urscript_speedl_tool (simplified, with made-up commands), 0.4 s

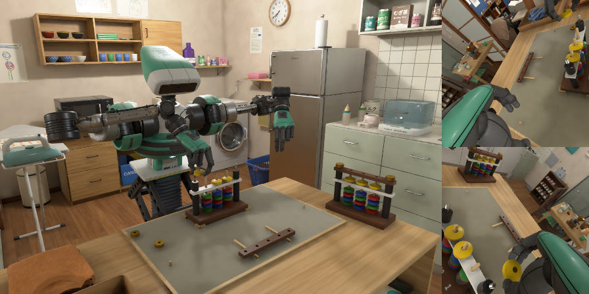R -75 350 965, 1 100 0, 88 -1 -47, 31, tips 15 22 124, 24 68 126, 6 69 125, -10 41 57, -22 41 51. L 218 328 1170, 0 100 0, 7 0 100, 54, tips 15 -12 125, 23 -81 126, 6 -81 126, -10 -40 66, -21 -39 59. Base. Camera 557, 0 27 96, 100 2 0

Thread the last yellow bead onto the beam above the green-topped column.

right: speedl(in_tool([0.106, -0.024, 0.029, 0.01, 0.01, 0.04]), a=5)
right: rq_move(212)
right: set_thumb([-0.002, -0.002, 0.000])
right: set_index([0.000, 0.000, 0.000])
right: set_middle([0.000, 0.000, 0.000])
right: set_ring([0.001, 0.006, -0.004])
right: set_little([0.000, 0.000, 0.000])
left: speedl(in_tool([0.000, 0.000, 0.000, 0.00, 0.00, 0.00]), a=5)
left: rq_move(111)
left: set_thumb([0.000, 0.000, 0.000])
left: set_index([0.000, 0.000, 0.000])
left: set_middle([0.000, 0.000, 0.000])
left: set_ring([0.000, 0.000, 0.000])
left: set_little([0.000, 0.000, 0.000])
set_base([0.000, 0.000, 0.000])
